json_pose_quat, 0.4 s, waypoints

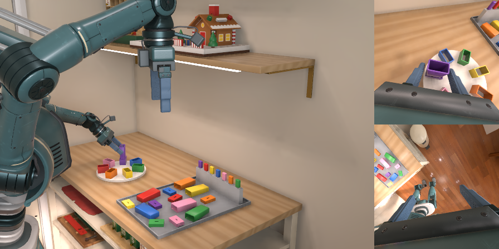R 388 -283 540, 0 0 -100, 0 -100 0, 110. L 354 681 85, 69 -14 -71, -20 -98 0, 57. Base. Camera 245 -1128 737, 23 93 -28, 97 -24 -1
{"right": {"position": [0.388, -0.283, 0.540], "rotation": [0.000, 1.000, 0.000, 0.000], "gripper": 0.110}, "left": {"position": [0.354, 0.681, 0.085], "rotation": [0.036, 0.921, -0.093, 0.377], "gripper": 0.057}, "base": [0.000, 0.000, 0.000]}

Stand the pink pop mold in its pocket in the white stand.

{"left": {"position": [0.360, 0.666, 0.157], "rotation": [0.035, 0.922, -0.086, 0.375]}}
